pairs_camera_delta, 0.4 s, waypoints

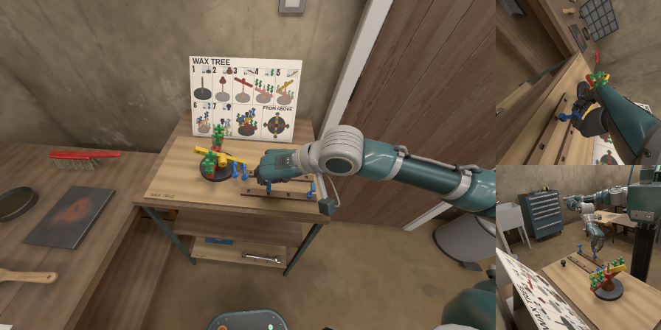R 64 43 520, -1 33 94, -100 -9 2, 5, tips 15 40 123, 24 60 125, 6 59 124, -10 43 56, -22 42 51. Camera 1374, 0 -66 -75

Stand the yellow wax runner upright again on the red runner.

position x=+0 y=+2 z=+2 rotation rx=-0.1 ry=+0.1 rz=+0.0 grip=-5 thumb thumb_x=+2 thumb_y=+16 thumb_z=-7 index index_x=-1 index_y=-9 index_z=-3 middle middle_x=+0 middle_y=-8 middle_z=-4 ring ring_x=+0 ring_y=-1 ring_z=+0 little little_x=+0 little_y=+0 little_z=+0
